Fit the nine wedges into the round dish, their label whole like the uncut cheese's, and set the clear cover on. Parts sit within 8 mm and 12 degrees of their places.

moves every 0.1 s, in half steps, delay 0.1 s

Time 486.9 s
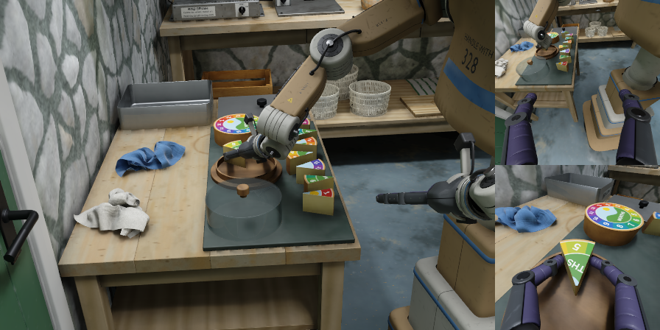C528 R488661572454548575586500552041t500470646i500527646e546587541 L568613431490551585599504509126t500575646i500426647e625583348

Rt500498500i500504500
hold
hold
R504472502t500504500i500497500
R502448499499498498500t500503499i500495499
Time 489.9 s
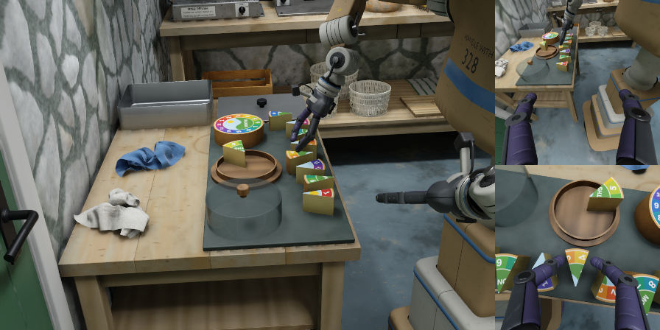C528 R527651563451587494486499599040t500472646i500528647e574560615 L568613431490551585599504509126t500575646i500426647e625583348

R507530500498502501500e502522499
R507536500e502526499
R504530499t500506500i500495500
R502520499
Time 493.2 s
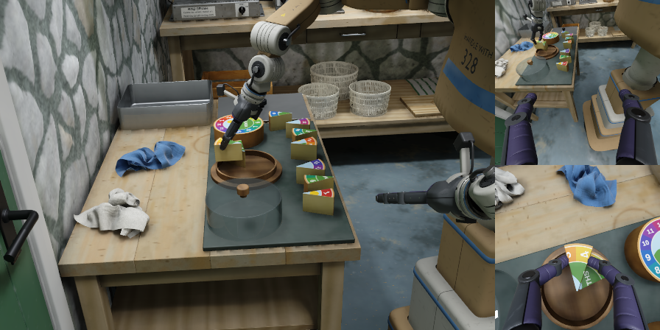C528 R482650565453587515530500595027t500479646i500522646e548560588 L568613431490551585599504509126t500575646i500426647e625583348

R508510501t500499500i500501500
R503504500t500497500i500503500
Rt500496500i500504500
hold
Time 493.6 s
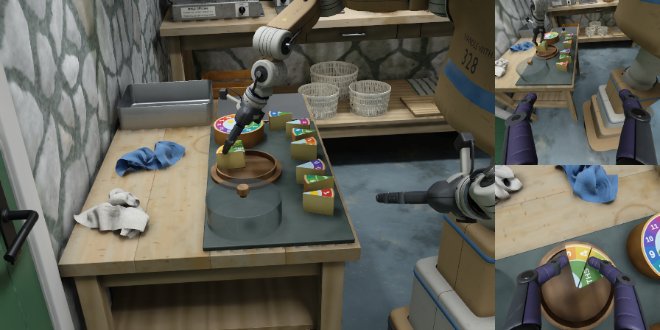C528 R483652565453587515530500595033t500476646i500525646e549562588 L568613431490551585599504509126t500575646i500426647e625583348

R503498500t500497500
Ri500502500
hold
R504494499t500501500i500501500
R514478492500496500500t500501500
R530464481500492500500i500499500
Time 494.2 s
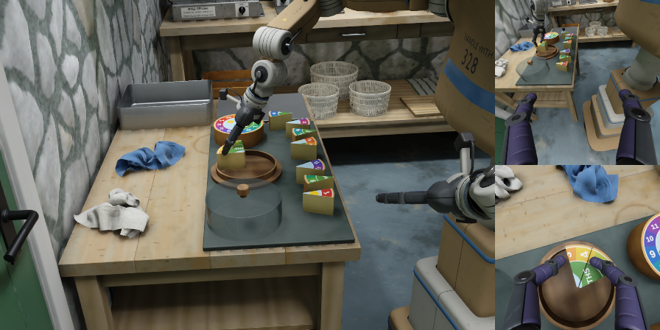C528 R483652565453587515530500595037t500473646i500527646e549561589 L568613431490551585599504509126t500575646i500426647e625583348

R564470459499486496500e505474511
R593484438498480494500t500499500
R613494424499476491500
R616498422499476491500
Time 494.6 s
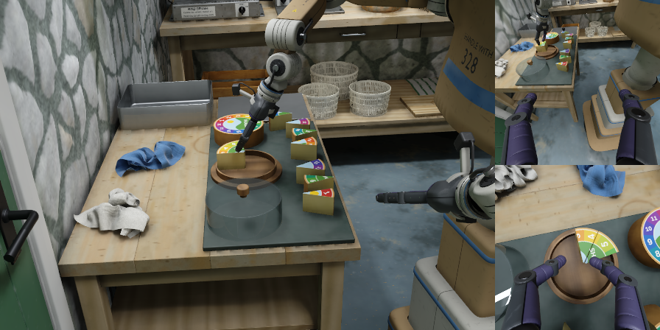C528 R497647556454588509519500598037t500473646i500527646e550557591 L568613431490551585599504509126t500575646i500426647e625583348

R618498420499474491500
R616500422500474490500
R613502424500476490500
R606506429500478490500
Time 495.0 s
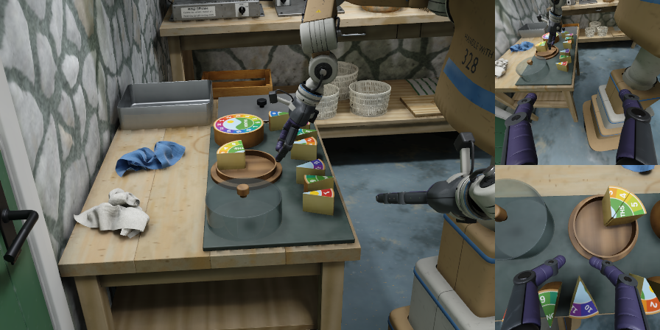C528 R518647542457590502503500600037t500473646i500526646e548557587 L568613431490551585600504509126t500575646i500426647e625583348

R587512443500482493500e469506429
R558514461499488496500e478500439
R530510481499494496500
hold
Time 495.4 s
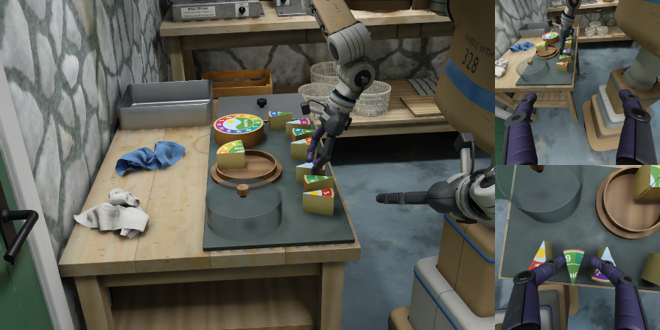C528 R536650529462592496490500599037t500473646i500526646e542558572 L568613431490551585599504509126t500575646i500426647e625583348

hold
hold
R501514502
R500530503500498500500
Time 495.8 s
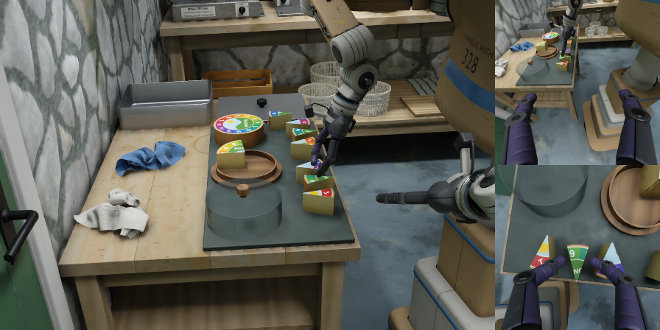C528 R536651529463593496489500599037t500473646i500526646e542559572 L568613431490551585599504509126t500575646i500426647e625583348

R500536503
R500532503t500505500i500496500
R504520502
R504510502t500505500i500496500
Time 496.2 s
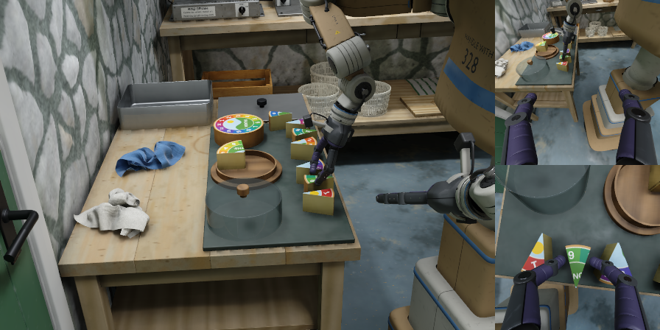C528 R536658529463593496489500599033t500475646i500525646e543565574 L568613431490551585599504509126t500575646i500426647e625583348

Rt500505500i500496500
Rt500501500i500496500
Rt500502499i500498499
Rt500505498i500493498
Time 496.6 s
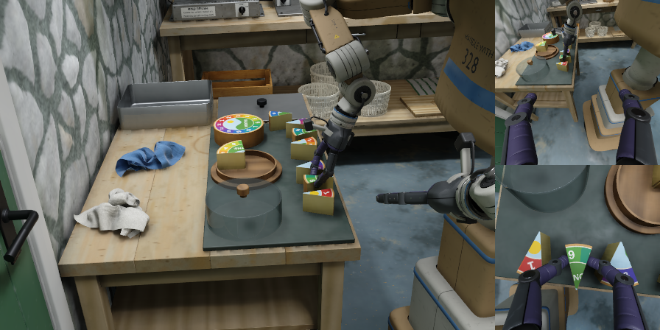C528 R536659530463593496489500599027t500478646i500522647e543565574 L568613431490551585599504509126t500575646i500426647e625583348

R503494500t500509497i500489496
R503472500i500489496
R501444502i500488496
R498414501500504500500e495416486
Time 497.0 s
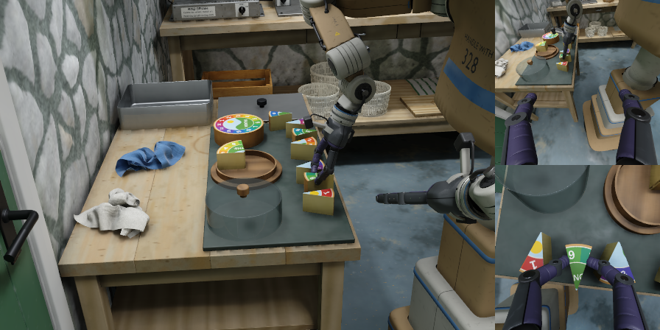C528 R536654530463593496488500599024t500480646i500521646e542561574 L568613431490551585599504509126t500575646i500426647e625583348

R494404509500512500500t500508497i500488496e500396486
R478422528501532502500e505414494
R462456547500554500500e510444503
R450482558500566500500e508462501
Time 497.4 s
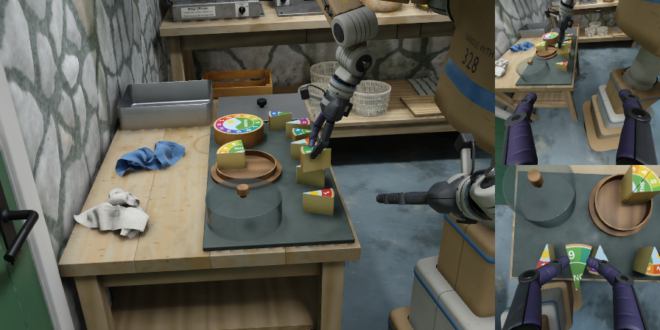C528 R532639535462593503509500600024t500480645i500521646e543545573 L568613431490551585599504509126t500575646i500426647e625583348

R449492559500568500500e506476501
R450496558502568499500
R449496559500570500500
R450498561501568502500
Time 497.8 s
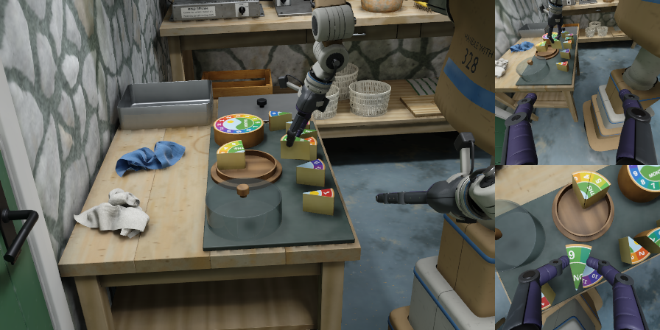C528 R521639547469593520555500583024t500480645i500521646e544542574 L568613431490551585599504509126t500575646i500426647e625583348

R450498561501568502500
R450498561500568500500
R449496559500566500500
R449496559501566502500
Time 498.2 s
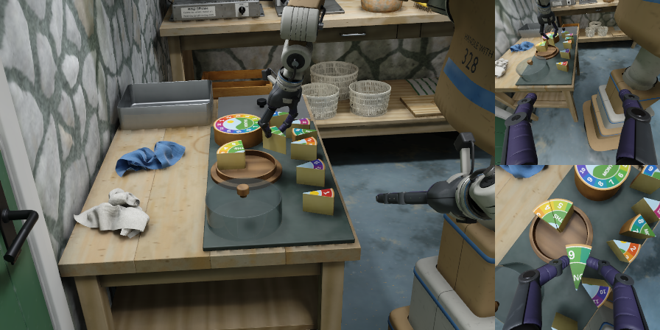C528 R512639558481593531585500553024t500480645i500521646e544544575 L568613431490551585599504509126t500575646i500426647e625583348

R447496560501568502500
R447496560501568502500
R450498561501566502500
R461506545501550502500
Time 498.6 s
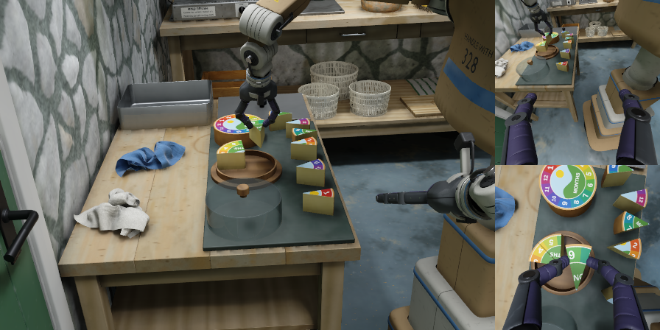C528 R500639571500593537600499502024t500480645i500521646e541550567 L568613431490551585599504509126t500575646i500426647e625583348

R473514531501534502500
R487510517501516502500
hold
R502496503
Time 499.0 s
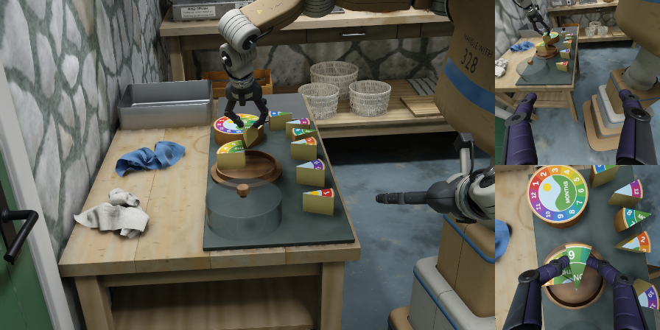C528 R496641575506593537599499487024t500480645i500521646e539555561 L568613431490551585599504509126t500575646i500426647e625582348

R504498502501500502500
R504500502
R503510500
R503524500
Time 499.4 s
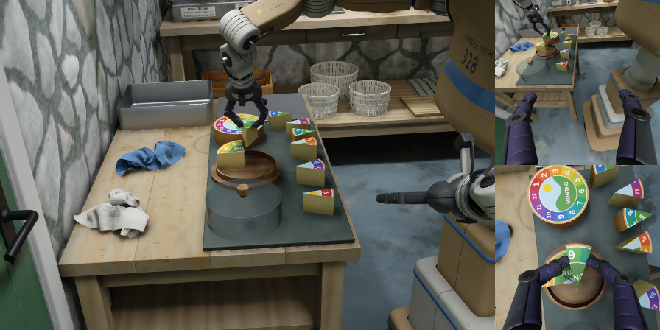C528 R495642575505593537599500487024t500480645i500521646e539556560 L568613431490551585599504509126t500575646i500426647e625582348

R504532502501500502500
R503532500
R502528496
R500522490t500506498i500491497
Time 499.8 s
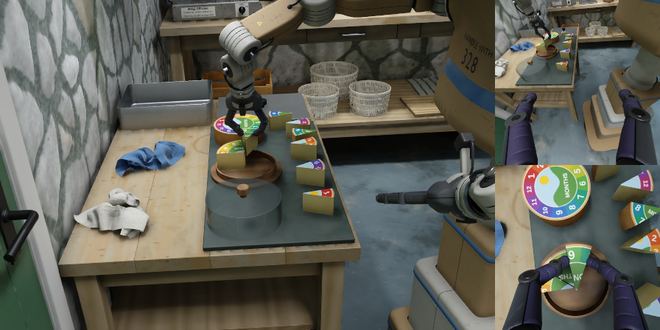C528 R495649575505592538599500486024t500480645i500521646e539561558 L568613431490551585599504509126t500575646i500426647e625583348

R501518492t500502499i500497499
R502512496t500499500i500501500
Rt500497500i500503500
hold
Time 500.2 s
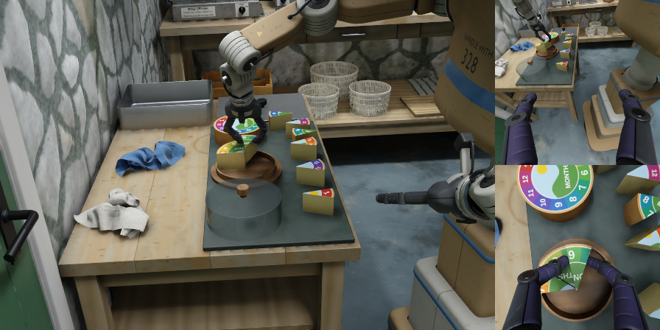C528 R495652574505592538599500487027t500479645i500523646e539565555 L568613431490551585599504509126t500575646i500426647e625582348

Rt500498500
R506498501t500497500
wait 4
R507498503
R510498503
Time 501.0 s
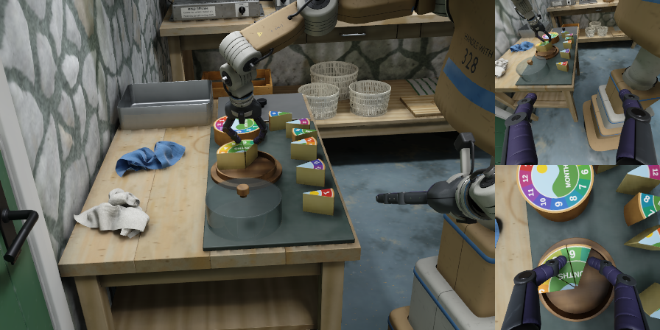C528 R495652574505592538599501487032t500475645i500524646e539564555 L568613431490551585599504509126t500575646i500426647e625583348

hold
Rt500500501
R504496502
hold
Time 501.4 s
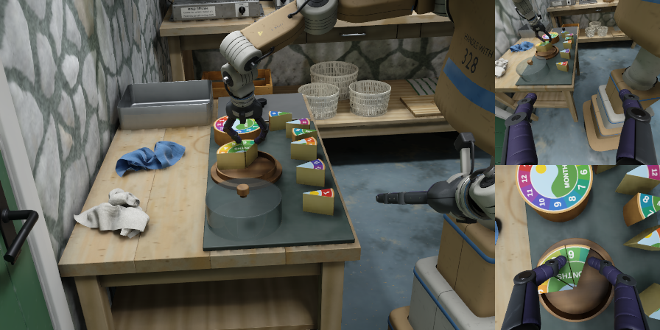C528 R495652574504592538599501487033t500475646i500524646e539564556 L568613431490551585599504509126t500575646i500426647e625583348

R510488503500506500500t500494500i500506500
R518470504497514500500t500493500i500507501
R533466506496528501500t500495500
R551478510494546502500
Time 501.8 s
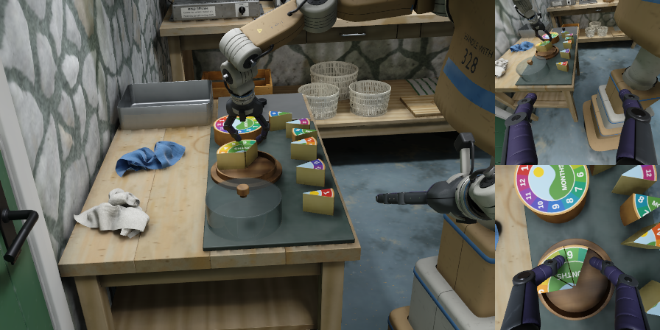C528 R496650574506593537598501482041t500470646i500528646e539562557 L568613431490551585599504509126t500575646i500426647e625583348

R564490513494558502500e508478549
R569496514492564503500e513474559
R572496515492564503500e521474566
R571496513491566504500e526482575
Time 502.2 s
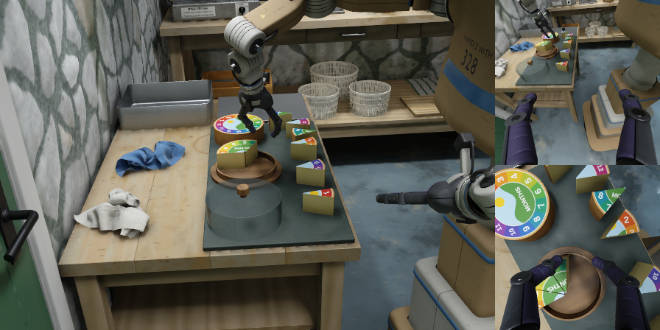C528 R509647576518595527582501443045t500469646i500530647e542555573 L568613431490551585599504509126t500575646i500426647e625583348

R569498514492564506500e532486578
R569496514495564506500e538488576 Le496500501
R571498513495566506500e546494578
R573504512495566506500e553504578
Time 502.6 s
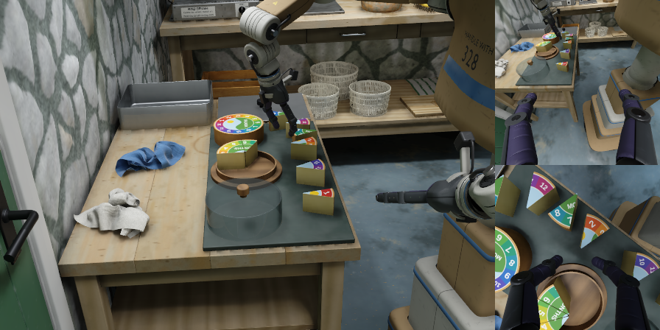C528 R523648579522597513549501413045t500469646i500531647e550552591 L568613431490551585600504509126t500575646i500426647e625583348

R560504511496558508500
R550514508498548504500
R533512506500532503500
R517506503498514501500
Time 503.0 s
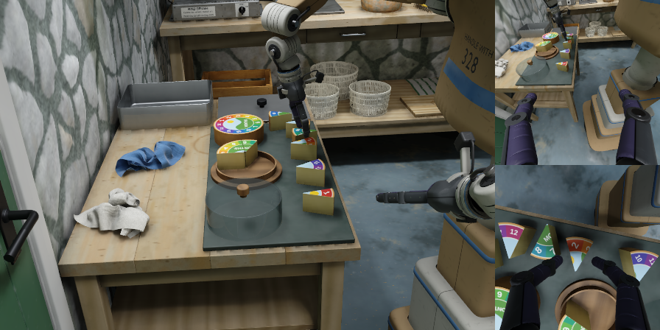C528 R534649580521598503516500401045t500468646i500531647e558554601 L568613431490551585599504509126t500575646i500426647e625582348

hold
hold
hold
R502496499
hold
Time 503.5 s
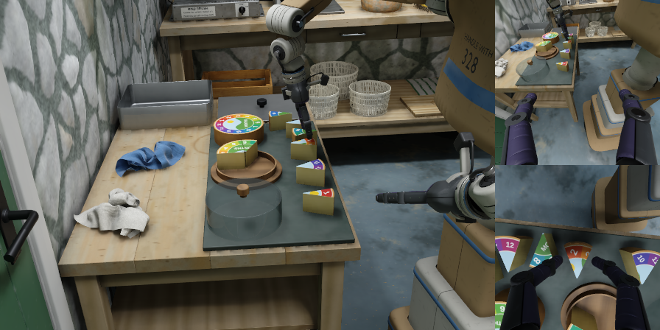C528 R535650581521598501509499400045t500468646i500531647e560554603 L568613431490551585599504509126t500575646i500426647e625582348

R499496498
hold
R499498498
R502498499
hold
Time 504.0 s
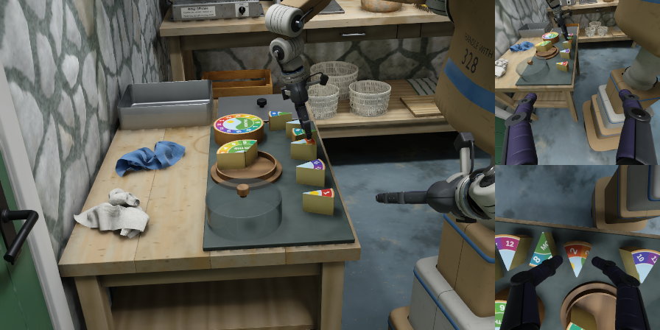C528 R535650580521598501509499400045t500468646i500531647e559554603 L568613431490551585599504509126t500575646i500426647e625582348

hold
R503510500
R504526499503500500500
R504536499
R502532499t500504500i500496500
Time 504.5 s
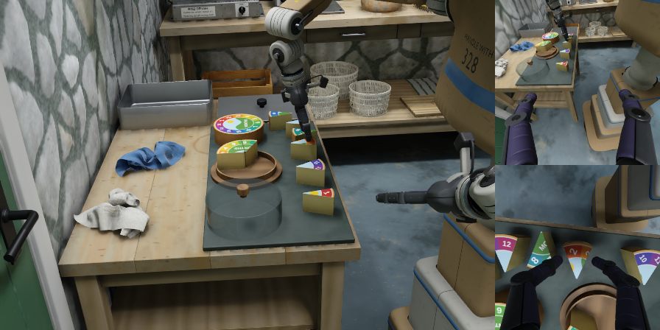C528 R535654580521598502510500400045t500468646i500531647e558557602 L568613431490551585599504509126t500575646i500426647e625582348

R502524499t500505500i500495500
R503512500t500505500i500495500
R503502500t500505500i500495500
Rt500503499i500495499
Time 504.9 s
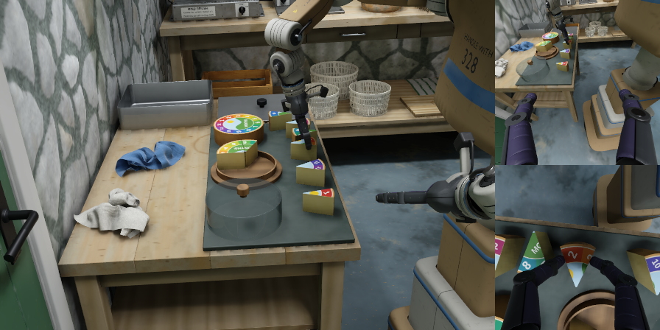C528 R535659580521598503510501400037t500473646i500527647e558558601 L568613431490551585599504509126t500575646i500426647e625582348

Rt500504499i500492498
Rt500504498
R502496499t500506499i500491498
R502476499
R502448499t500507499
R499416498500494500500t500507498i500491497
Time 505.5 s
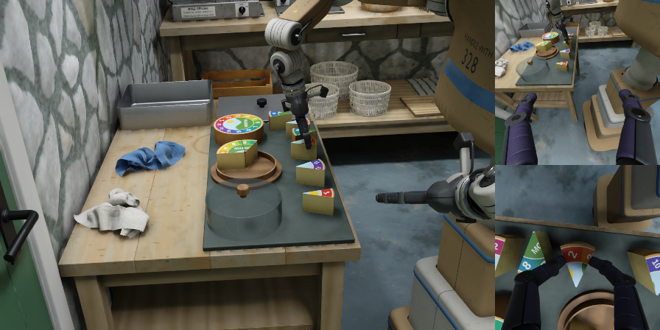C528 R535656580521598503510501400034t500474646i500525647e559556602 L568613431490551585599504509126t500575646i500426647e625582348

R496400498500488500500t500507498i500490497e506448501
R486418490500468500500t500508498i500488497e489446481
R474452484500446500500t500509497i500487496e472456461
R466480480502434499500i500486496e461474449
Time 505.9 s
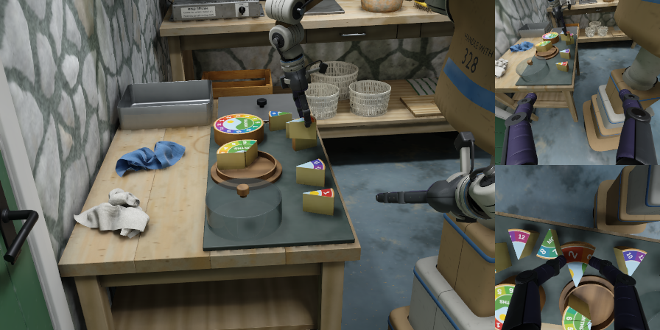C528 R533640579519598505525500403033t500475646i500524647e558547600 L568613431490551585599504509126t500575646i500426647e625583348

R463492482502430499500t500509497
R464496481500428500500
R466498483500428500500
R466498483500430500500
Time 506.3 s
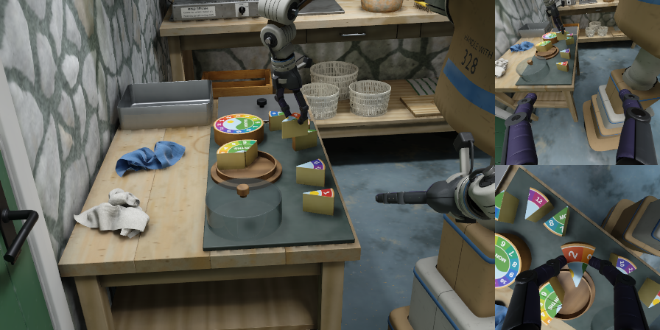C528 R525639576515598514568500427032t500476646i500524647e552544591 L568613431490551585599504509126t500575646i500426647e625583348

R466498483500430500500
R464496481498428501500
R466496483498428501500
R468496483500430500500
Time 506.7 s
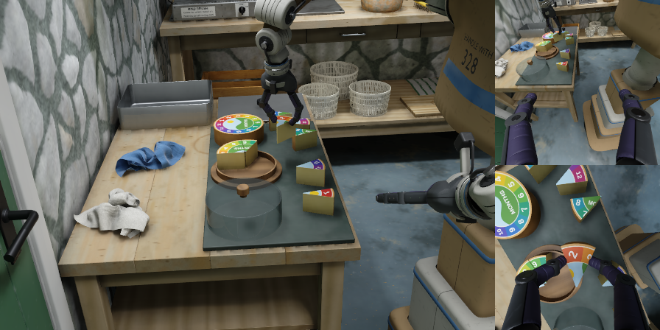C528 R517639572506598520595500469032t500476646i500524647e549543586 L568613431490551585599504509126t500575646i500426647e625583348

R466496483501430502500
R466496483501430502500
R467496484498428501500
R465496486498428501500e497508500
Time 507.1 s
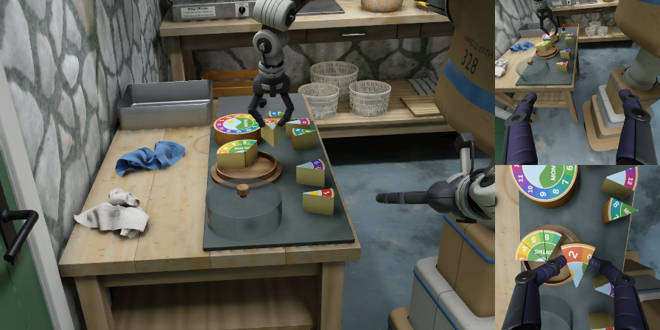C528 R510639569497598521599500512032t500476646i500524647e548542583 L568613431490551585599504509126t500575646i500426647e625583348

R465496486500430500500e497516502
R465498486500430500500e498516504
R465498486498428501500e498510501
R468498486498430501500e500510503
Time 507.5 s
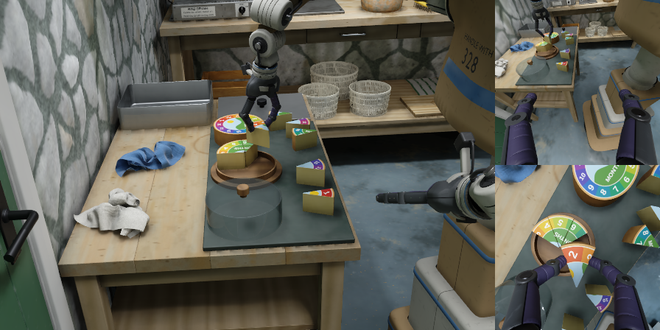C528 R501639565487598516577500564032t500476646i500524647e547544583 L568613431490551585599504509126t500575646i500426647e625582348

R466496487500430500500e498514501
R465496486500430500500
R463496487498428501500
R465496486500428503500e494508492
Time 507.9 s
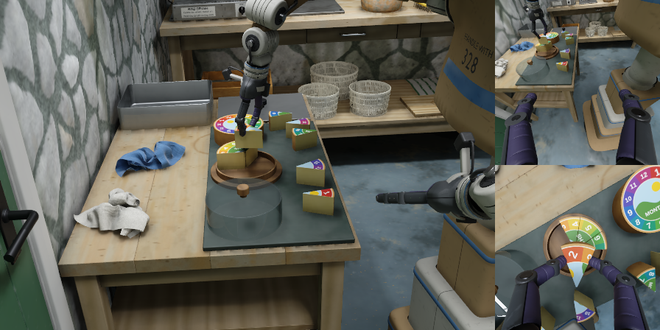C528 R494639562482598508538500593032t500476646i500524647e547546583 L568613431490551585599504509126t500575646i500426647e625582348

R463496487500426503500e493512490
R465496486500428500500e489512481
R465498486500430500500e485506469
R469504488500440500500e485508469
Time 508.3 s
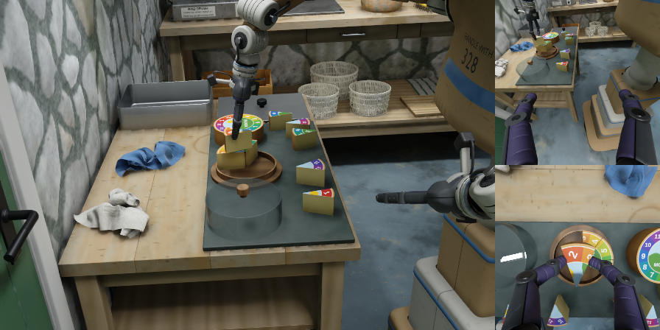C528 R487639559480598498494500600032t500476646i500524647e546547582 L568613431490551585599504509126t500575646i500426647e625582348

R476512490500452503500
R488510494500472503500
R497504500500488500500
R503498500500498500500
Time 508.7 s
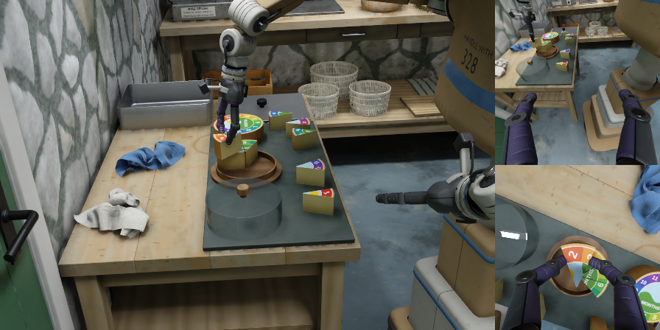C528 R481641557481598492461500592032t500476646i500524647e544549577 L568613431490551585599504509126t500575646i500426647e625582348

hold
hold
hold
hold
